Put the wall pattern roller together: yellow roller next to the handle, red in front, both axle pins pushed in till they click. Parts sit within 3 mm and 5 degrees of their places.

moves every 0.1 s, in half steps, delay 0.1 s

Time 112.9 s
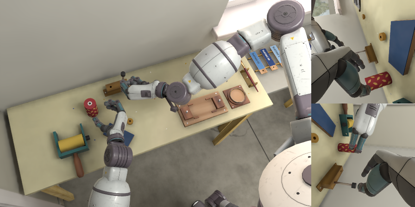C566 R495765392458550576410488458011t521536653i523581655m509554592e628683410 L468783359429543556438500421058t521481653i530403655m506403654e478780200

R499500498
L500500500
R500502500
R496510508 L494508505
R494522515 L486518511
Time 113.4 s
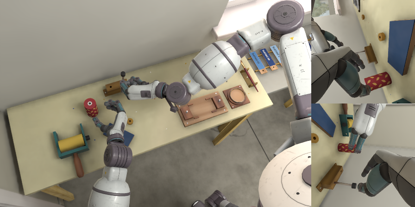C566 R494765391458550576410488458011t521536653i523581655m509554592e628683410 L468783359429543556438500421058t521481653i530403655m505403654e478779200

R490536523500502500500 L478528518
R487544528e488530502 L474532521501500502500
R487542528e487526500 L472532523
R487538526 L474530519
R489534524501500502500 L475526517
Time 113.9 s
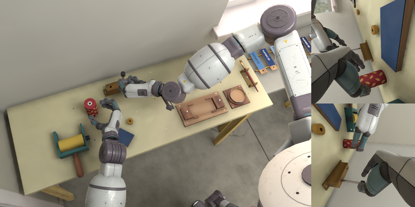C566 R491775398459550576409488459011t521536653i523581655m509554592e626689411 L462791364429542556438500421058t521481653i530403655m506403654e478781202

R489534522 L477524519
R489528519 L480520516
R491522515 L486516511
R496512508 L494508505
Re497498500 L498502501
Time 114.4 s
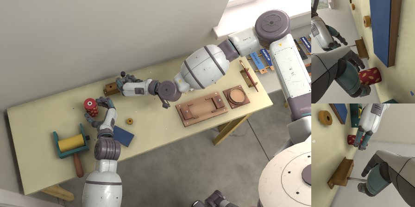C566 R489782403459549577409488460011t521536653i523581655m509554592e624696411 L456796368429542556438500421058t521481653i530403655m506403654e478781206

hold
hold
Ri500499500 L498502501t500499500i500502500m500501500
Rt500503500i500496500 Lt500495500i500505500m500505500
Li500505500
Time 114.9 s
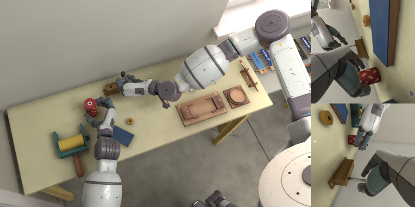C566 R489782403459549577409488459010t521537653i523580655m509554592e624696411 L456797368429542556438500421057t521481653i530404655m506403654e478781206

R500496500t500503500i501496500 L500498500t500496500i500505500m500505500
R499482498t500503500i501496500 L500484500t500496500i500505500m500505500
R497468500i501496500 L499470498i500505500m500501500
R497450500t500503500i500496500e503460497 L499454498497498497500t500501500i500506500m500499500
R497442497t500503500i500496500e506452498 L497446497495494491500i500506500
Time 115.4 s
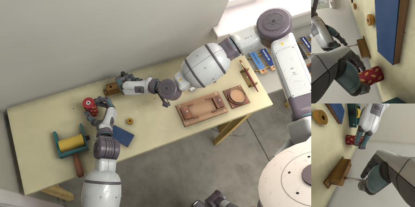C566 R488778403459549577409488459002t522541653i524574655m509554592e624694411 L456793368429542556438500421044t522476653i530412655m506409654e476780206

R497440497t499500500i500498499e505454496 L492436496493488485500t500495499i500503499m500503499
R497450497497504500500t500503499i501495498m500500498e506464498 L488438494490484478500t500490499i500503499m500505499
R494462492493508503500t500505499i501494498m500499496e497480497 L486430496489482473500t500490499i500503499
R492484486485512507500t501506499i501494499e492500499 L485432494487480472500t500493499i500504499m500503500e484482547
R491504482482516509500m500500496e486520501 L485444494489480473500t500494499i500505499m500504500e485486548
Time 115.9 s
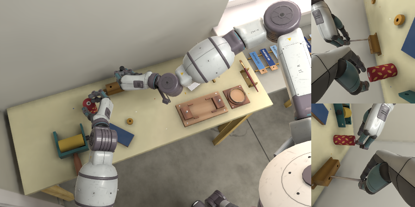C566 R488765402461552576408485463000t522544653i525569654m509554590e625684410 L454776366431559543449504414032t522468652i530418654m506413654e471774213

R494508487488512507500t500505499m500500496 L492470496492486483500t500503501i500499501m500500501
R498502494495506504500t500506498i501494498m500500496 L496490498t500501502i500500502m500502501
Rm500500496 Lt500500501i500501501m500504500
Rm500500496 L500498500500500500500t500496500i500505500m500505500
Rm500500496 L500500500t500495500i500506500m500505500
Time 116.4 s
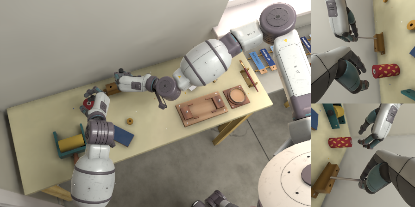C566 R487766399464556575407478471000t522545652i525568654m509554583e623687410 L452771365435567535457504410027t522466653i530421655m506417654e469772219

Li500505500m500504500
Rm500501498 L500500500t500497500i500506500m500505500
Lt500496500i500506500m500505500
Lt500496500i500506500m500505500
Rm500501499 L500500500t499496500i500506500m500505500
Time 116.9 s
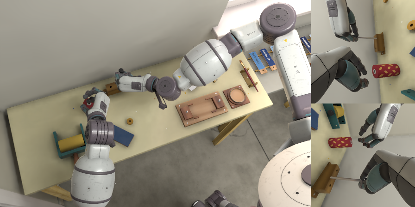C566 R487766399464556575407478471000t522545652i525568654m509555580e623687410 L452770365435567535457504410012t522460653i530430655m506425654e469772219

Lt499496500i500505500m500505500
Lt500496500m500505500
Lt500495500m500505500
Lt500495500m500505500
Lt500495500m500504500
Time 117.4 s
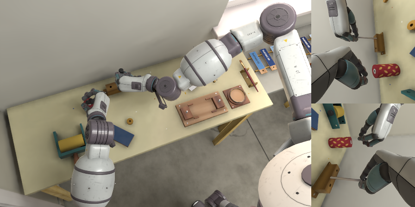C566 R487766399464556575407478471000t522545652i525568654m509556579e623687410 L452770365435567535457504410000t521454653i530435655m506432655e469772219

Lt500495500
Lt501494498i500505498m500502499
Lt501488496i500509496m500504498
Lt501492497i500506497m500503499
Lt500498499i500502499m500500501
